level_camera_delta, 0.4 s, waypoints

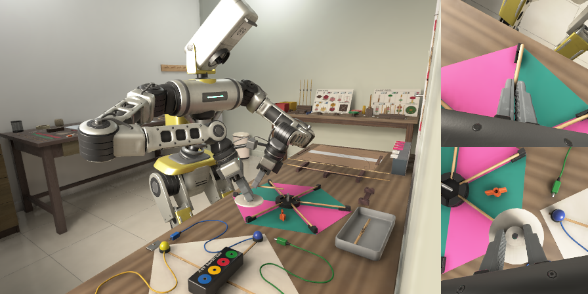R 72 325 737, 47 88 -4, -7 0 -100, 27. L 113 359 903, -44 88 17, 36 0 93, 4. Base. Camera 419, -1 24 97, 100 3 0

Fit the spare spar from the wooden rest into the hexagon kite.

R500500500500500500492 L504528499500500500496 B500500500
